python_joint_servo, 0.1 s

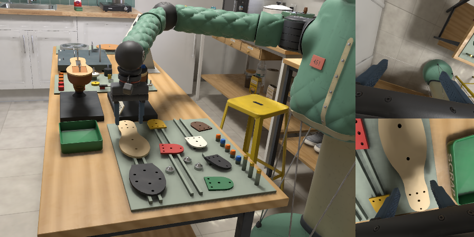R joints 94 42 -99 100 -89 83 -22, 798 -173 865, 0 0 -100, 99 -17 0, 64. L joints 4 110 11 114 114 -95 26, 564 563 1156, 0 0 -100, 0 -100 0, 110. Torso joints 569. Base. Camera 1142 788 1306, -44 -81 -39, -89 45 7
right.servo_j([1.637, 0.732, -1.732, 1.751, -1.549, 1.440, -0.390])
right.gripper.move(0.064)
left.servo_j([0.070, 1.922, 0.187, 1.987, 1.994, -1.650, 0.454])
left.gripper.move(0.110)
torso.move(0.569)
base.move(0.000, 0.000, 0.000)

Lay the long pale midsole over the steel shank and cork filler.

right.servo_j([1.631, 0.730, -1.734, 1.754, -1.553, 1.435, -0.382])
